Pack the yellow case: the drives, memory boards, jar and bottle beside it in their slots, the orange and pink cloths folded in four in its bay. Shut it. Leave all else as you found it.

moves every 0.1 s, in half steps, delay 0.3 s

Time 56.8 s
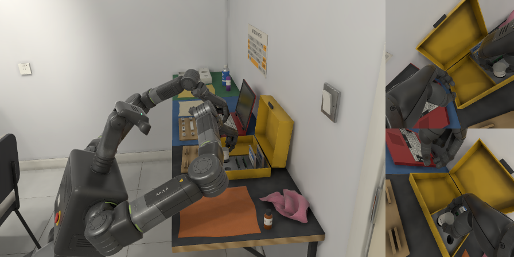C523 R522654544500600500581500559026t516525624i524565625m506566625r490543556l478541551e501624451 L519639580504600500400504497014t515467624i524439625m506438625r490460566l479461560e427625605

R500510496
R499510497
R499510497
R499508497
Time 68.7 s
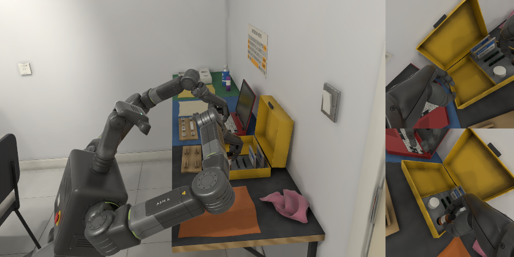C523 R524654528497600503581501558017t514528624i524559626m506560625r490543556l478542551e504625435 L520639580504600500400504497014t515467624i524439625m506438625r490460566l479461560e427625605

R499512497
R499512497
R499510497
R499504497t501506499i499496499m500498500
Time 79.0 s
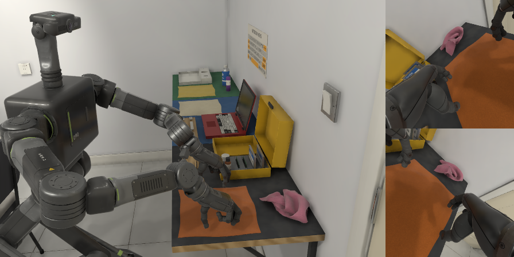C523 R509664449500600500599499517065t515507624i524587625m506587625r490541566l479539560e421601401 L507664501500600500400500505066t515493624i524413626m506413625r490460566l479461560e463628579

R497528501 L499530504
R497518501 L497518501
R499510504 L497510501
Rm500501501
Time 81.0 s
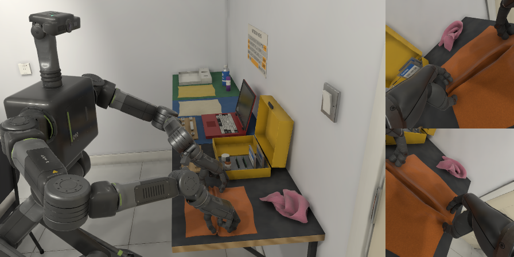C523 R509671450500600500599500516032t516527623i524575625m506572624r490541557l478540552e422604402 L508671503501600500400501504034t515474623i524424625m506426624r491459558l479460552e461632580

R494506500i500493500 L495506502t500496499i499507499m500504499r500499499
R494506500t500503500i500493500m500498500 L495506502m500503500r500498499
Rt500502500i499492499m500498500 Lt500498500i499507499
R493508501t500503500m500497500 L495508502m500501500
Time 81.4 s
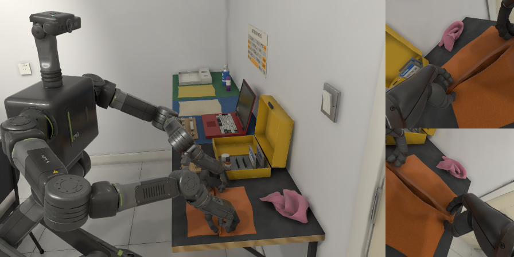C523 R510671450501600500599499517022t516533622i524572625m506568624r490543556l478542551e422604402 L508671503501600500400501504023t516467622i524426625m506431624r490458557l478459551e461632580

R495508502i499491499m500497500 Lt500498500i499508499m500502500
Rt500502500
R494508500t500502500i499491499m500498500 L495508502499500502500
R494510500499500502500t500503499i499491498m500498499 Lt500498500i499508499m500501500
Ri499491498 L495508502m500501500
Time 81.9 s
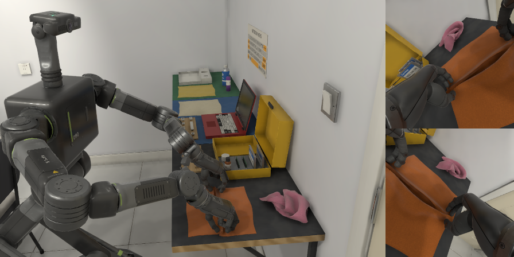C523 R510671450501600501599499516016t516536622i524571625m506564624r489543556l478542551e422604402 L508671503502600500400502504019t516464622i524427625m506434624r490457556l478459551e461632580

R494508500499500502500i500491498m500498500 L495506502502500501500i500508499m500501500
Rt500501500 Lt500499500i500509499m500502500
Lt500499500
Rt500501500i499493499 Lt500498500
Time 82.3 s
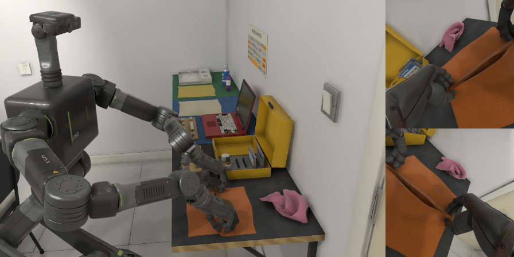C523 R510671450502600501599498516011t516539621i523569625m506562623r489543556l478542551e422604402 L509671503502600499400502504016t516462622i523428625m506435624r490457556l478459551e461632581

Ri499493499m500499500 Li499509499m500501500
Rt500502500i499492499 Lt500498499m500502500
Rt500504499i499491498m500497499 Lt500496498i499510498m500503499
Rt501509497i498488497m500495498 Lt500490496i498513497m500505498
Rt501510496i498488496m500495498 Li498513497m500505499
R491506501t501508497m500496499
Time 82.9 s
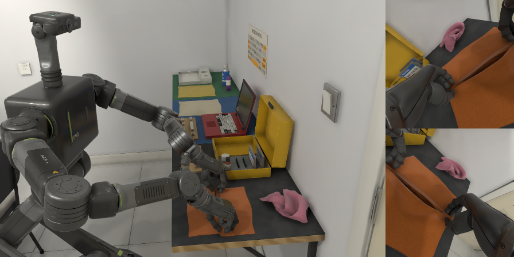C523 R510671450502600501599498516008t516540621i524566626m506560624r489543556l478542551e422604402 L509671503503600499400503503011t516460622i524430626m506438624r490457556l478459551e461632581

R494502500i499492498 L495502502t500496499i499508498m500503499
R494496500m499496499 L495496502i499508498m500503499
R496492500t501507497i499493498m499495498 L495492502t500496499i499508498m500504499
R496486500i499493498 L497486501t501495499
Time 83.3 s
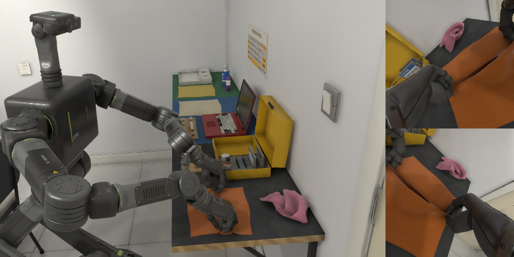C523 R510671450502600501599498516000t516546620i523560624m506558623r489543556l478542551e422605402 L509671503503600499400503503000t516453619i523438624m506442623r490457556l478459551e461632581

R497482501i499493498m500495498 L497482501t501494498i499506498m500505498
R499480502t500508497 L497482501i499507498
R499484502i499493498 L497486501t500493497m500505498
Rt501509497
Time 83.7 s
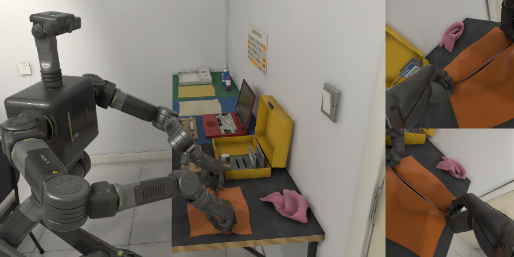C523 R509670450501600500599499516000t516545620i523558624m506556623r489543556l478542551e421604402 L508670503502600500400502504000t516453620i523441624m506443623r490457556l478459551e461632581

Ri499492497m500495498 L499496502
Li499507498
R499498502t500510496i498492497
Rm500494498 Li499508498m499505498
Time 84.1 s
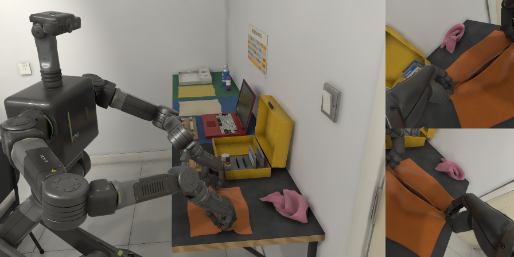C523 R509667450501600500599499516000t516545621i524557625m506556623r489543556l478542551e421603402 L508668503502600500400502504000t517453620i523441624m506444623r490457556l478459551e462631580

R499494502 L499494502
R499488502502500501500 L499486502497500501500t501492497m500505498
R494472504504504501500i499491497 L499470502497502503500t501491497m500505498
R485454505504510501500 L502454505495508502500i499508497
R470436510504520501500 L504436506495516502500m500506498
R454426514502530501500 L508426507497528503500t500490496
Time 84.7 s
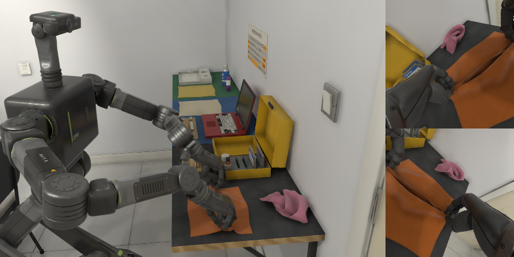C523 R510666450500600501599500516000t516545621i523557625m506555624r489543556l478542551e421602402 L508666503501600499400501504000t517453621i523442625m506445623r490457556l478459551e462630580

R439422523502540501500 L511420509497538501500i498509497e517454528
R432426531500548500500 L513424510498546499500
R427436542500552500500 L515436510500550500500m499506497
R429450553500556500500 L515452510500552500500
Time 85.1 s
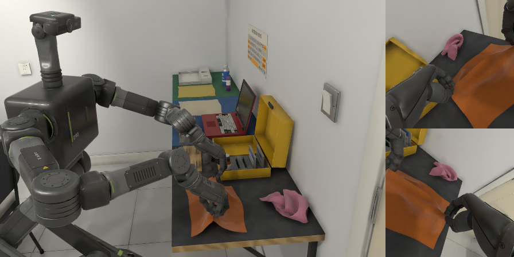C523 R503654451500600503600500501000t517545621i524557625m506555624r489543556l478542551e419598399 L509654504499600497401500517000t517453621i524442625m506445624r490457556l478459551e464626583

R430462562499558502500 L516462509500552500500
R429470570499558502500 L517468511498552499500
R431472576499558502500e574480569 L515472510498554499500
R436476580501560503500e580460586 L517476511498556499500
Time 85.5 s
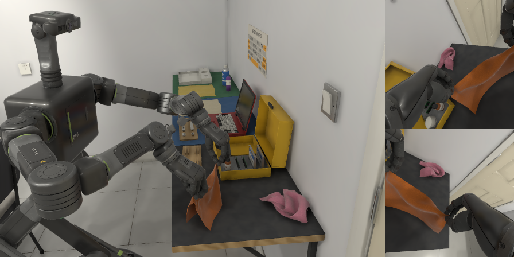C523 R489642459502600504594499465000t517545621i524557625m506555624r489543556l478542551e419593399 L512642505498600497413500549000t516453621i523443625m505445624r490457556l478459551e466618589

R444482590499560502500e584440607 L515482510500558500500
R458490599499562502500e582434628 L516488509500558500500
R469496610499562502500e573434646 L516494509500560500500
R472500618499564502500e560438662 L518502509500564500500
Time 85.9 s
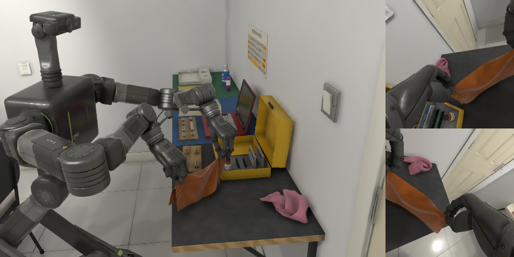C523 R477638474503600504573500431000t517545621i524557625m506555624r489543556l478542551e432589411 L516638507497600497437500578000t516453621i523443625m505445624r490457556l478459551e467615592

R476504607499560502500e540450648 L516506502499562497500
R481510579499552502500e522468612 L513510490499552497500
R487522532502538501500e506474561 L508520471501536498500
R494532483502522501500e494468515 L506532448501520498500
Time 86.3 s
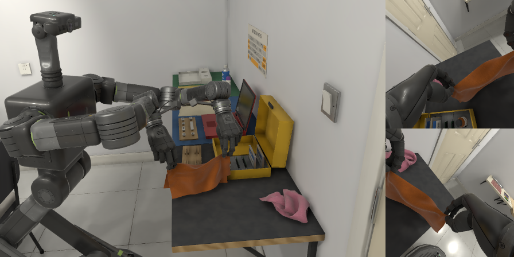C523 R470637495504600501539500408000t517545621i524556625m506555624r489543556l478542551e446576439 L520637509495600499473500596000t516453621i523443625m505445624r490457556l478459551e468612589

R498540445e490478477 L502540432497510497500
R499546426e492500451 L500546425494504493500
R499552422e492518441 L498552424489502489500e494514467
R501554423 L500556425484500485500e487536462
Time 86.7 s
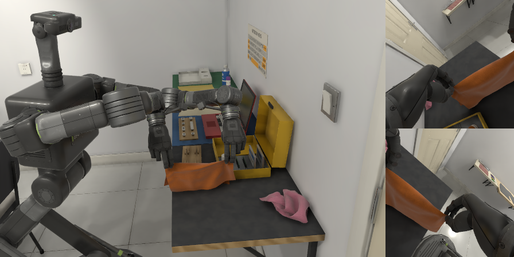C523 R469642500504600500516500401000t517545621i524556625m506555624r489543556l478542551e448570454 L522642502496600499495501600000t516453621i523443625m505445624r490457556l478459551e470610578

R501556423 L499556428483500484500
R501558423 L497558428481500484500
R502558425 L499556428483500483500m500506497
R502554432 L499554433486500486500
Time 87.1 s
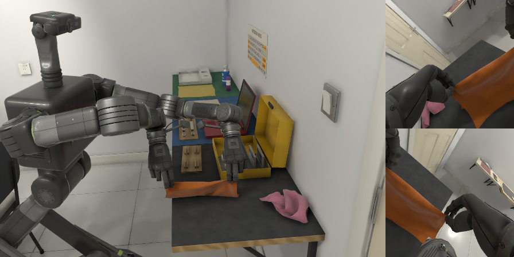C523 R469653484503600501516500401000t517545621i524556625m506555624r489543556l478542551e446571443 L523653487503600491497509600000t516453621i523443625m505445624r490457556l478459551e469614570

R502546442e486536454 L499544444490500492500
R500536452 L499538454
R499526465 L498528467497500497500e493492458
R500512478 L498512478e497482471
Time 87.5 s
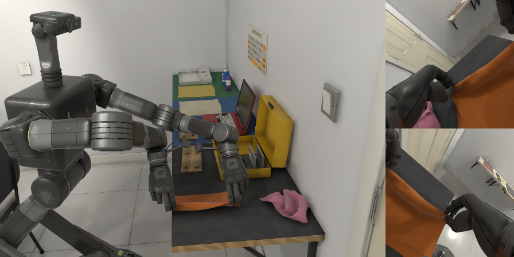C523 R470664470503600501516500401000t517545621i524556625m506555624r489543556l478542551e444577433 L523664473513597481499519598000t516453621i523443625m505445624r490457556l478459551e465622561

R499506491 L499504491e498486484
R498502499
hold
hold
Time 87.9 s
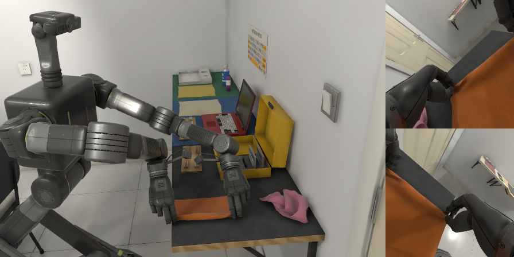C523 R470669463503600501517500401000t517545621i524556625m506555624r489543556l478542551e442581427 L523669466514597480499521598000t516453621i523443625m505445624r490457556l478459551e463622553

hold
Rt500505498i498495498m499498499r500499502l500499501 Lt501496498i499505498m500503498r500501502l500500501
Rt499494502i499502500m500504501r501498506l501498505 Lt500508501i500499499m501496500r500501504l501502505
Rt499486503i500506501m500508502r501497507l500499506 Lt499516503i501494500m501492501r500503507
Rt499485503i500507501m501508502r500499507l501499507 Lt499516503i501494501m501491502r500502507l501502506
Rt499490502i500505501m500505501 Lm500495501r500501505
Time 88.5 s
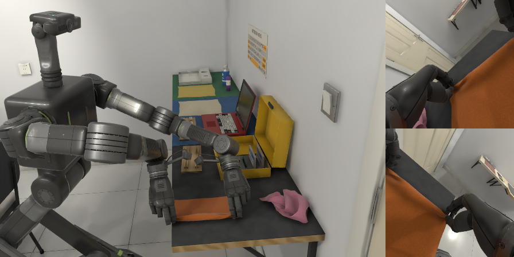C523 R470670463503600501516500401000t516545621i524557625m506555624r490542557l478541551e442581426 L524670466514597480499521598000t516453621i523443625m505445624r490458557l478459552e463621552

Rt500497500r500500502 Lt500504501r500500502l500500503
Rr500500502 Lr500500502
R499496502t500499500m500501500r500500501 L497496501t500502500i500498499m500498500r500500501
R499490502t500493500i500506500m500506500 L497490501t500509500i500492500m500492501
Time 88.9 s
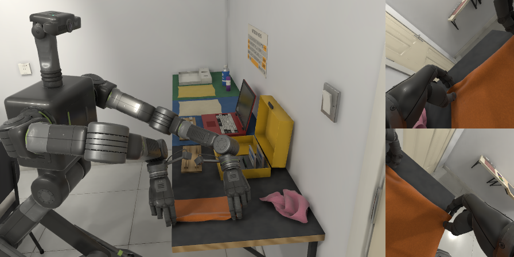C523 R470670463503600501516500401019t515530625i523564626m506564626r490540565l479539559e442581426 L524670466514597480499521598018t515470624i524437626m506436625r490460565l479461559e463621552

R499482502498498499500t500491500i500509500m500509500 L497482503t500512500i500491500m500492500
R500474504496496499500t500493500 L499472508499496502500t500507500m500494500e512486518
R502468512494490498500 L500466515497492503500e516488530
R508470529491478496500 L503468529494486504500t500499500e514496551
R518476546487466495500 L502478548493480508500e510512571
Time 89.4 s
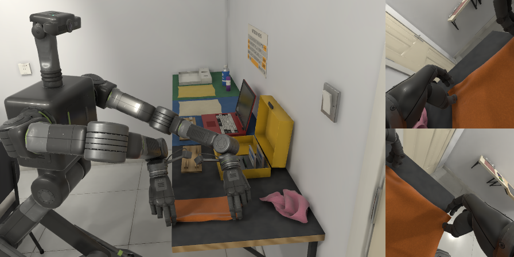C523 R470668463503600501517500401029t515525624i523569626m506569626r490540566l479539559e442580426 L523668466514597480499521598032t515477624i524430626m506430626r490460566l479461559e463621552

R526490569480450492500 L505490573489472511500
R535498583476440490500 L508498587487466512500
R534502587474438490500e530508585 L509500585487466510500
R532502575476444490500e522520563 L506500571490472509500e486526572
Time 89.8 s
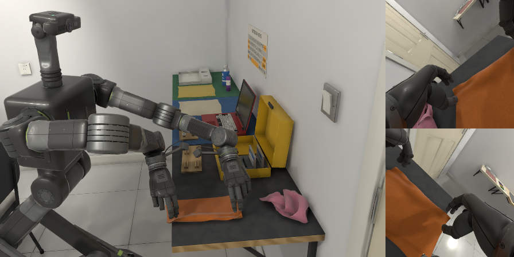C523 R472663468506600496530494405036t515522624i523573626m506573626r490540566l479539559e443576431 L524663471514597478490523597036t515479624i524427625m506428625r490460566l479461559e466620562

R521502554483458493500e513520542 L504502545493482508500
R513502533491474494500e507512525 L500500522496490505500
R506500513497488497500 L500498506
hold
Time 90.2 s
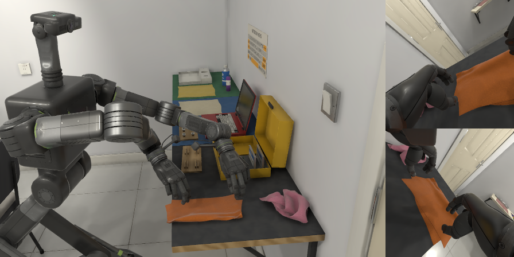C523 R479663483516597483563477426036t515522624i523573626m506573626r490540566l479539559e449577446 L526663487512595473468530590036t515479624i524427625m506428625r490460566l479461559e464626581

hold
hold
hold
hold
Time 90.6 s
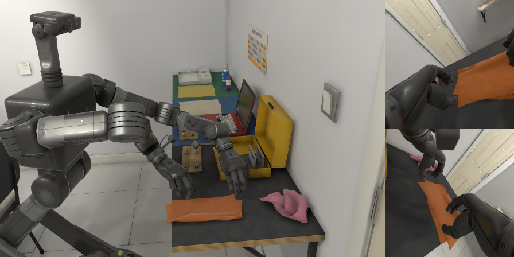C523 R482664487520596481571472435036t515522624i523573626m506573626r490540566l479539559e450579450 L526663489511595472463531588036t515479624i524427625m506428625r490460566l479461559e463627584

L496498499
R497498497 L497498497
hold
L497498497
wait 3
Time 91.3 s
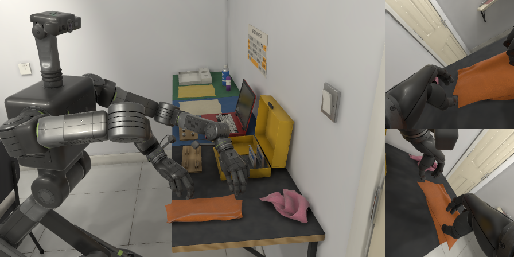C523 R482664487521596482571472435036t515522624i523573626m506573626r490540566l479539559e450579449 L526663489511595472463530588036t515479624i524427625m506428625r490460566l479461559e463627584

R500504500 L498504499
R500514500 L497514501
R500522500 L497522501499498497500
R498526499 L498526499
R498522499 L498522499
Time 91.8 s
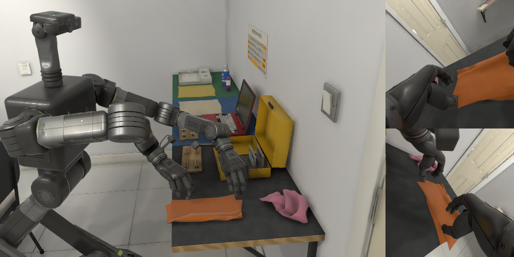C523 R482664487521596482571472435036t515522624i523573626m506573626r490540566l479539559e450579449 L526664489511595472463531588036t515479624i524427625m506428625r490460566l479461559e463627583

R498512499 L496514499
L496506499
R499502497 L498506499
R497500497 L500506496t501501500
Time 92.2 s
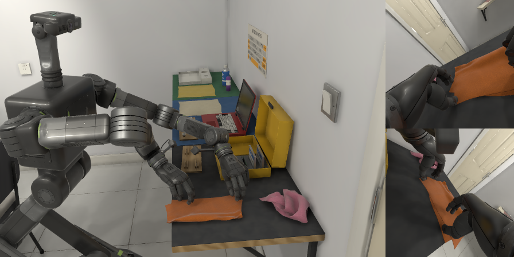C523 R482669487521596482571472435036t514522624i523573626m506573626r490540566l479539559e450582450 L526669489513595471463531587036t515479624i524427625m506428625r490460566l479461559e462630583

R493502497t501498500 L500506489
R488502497 L500506485
R486500498t500497500 L500506483t501499500
R486500498t499496501 L499506480
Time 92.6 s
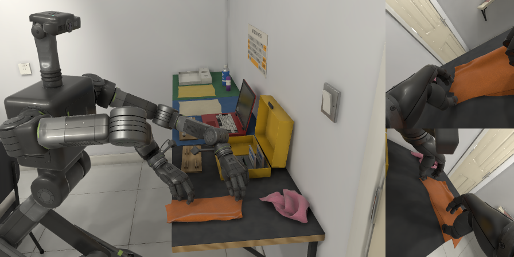C523 R481669487520596482571473435035t515523624i523573626m506573626r490540566l479539559e450582450 L526669489513595471463531587037t514479624i524427625m506428625r490460566l479461559e462630583

R486502497t498495501 L499506480t502494500
R486502497 L499504480t503493500
R484502496t497494501 L499504480t503492500
R486500497t496492501 L499502482t503493500
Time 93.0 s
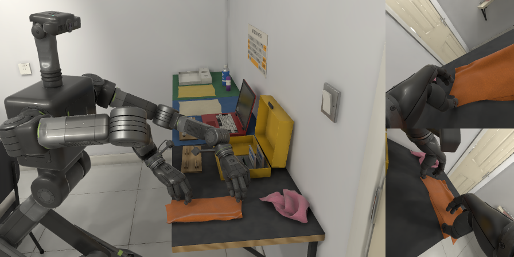C523 R479669487521596482571472435034t517524624i523573626m506573626r490540566l479539559e450583450 L526668487513595472463531588041t514484624i524427625m506428625r490460566l479461559e463629580

Rt495491501 Lt502494500
hold
Rt494491501 L498500499500500500500
Rt494491501 L498500499
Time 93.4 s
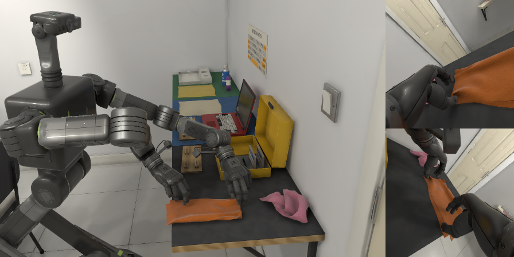C523 R478669487521596482571472435033t518525624i523573626m506573626r490540566l479539559e450583450 L527669484512595472463531588035t516478625i524427625m506428625r490460566l479461559e463629577

Rt494490501 Lt500499500
hold
Rt495490500 Lt499501500
hold
R494504500 Lt499501499
R490504498t495491500 L500502500t499502499
R487504499
R485502500 L503502499t499502500
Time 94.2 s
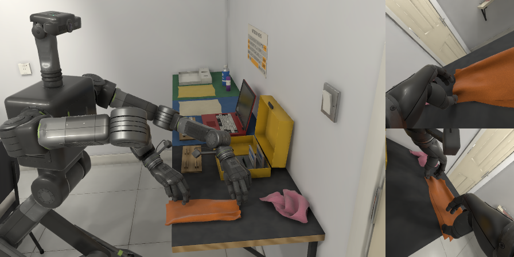C523 R478669487521596482571472435036t515522624i523573626m506573626r490540566l479539559e450582450 L527669483512595472463531588034t516476625i524427625m506428625r490460566l479461559e463629577

R485502500
L502502501t498502501
Rt497491501
hold
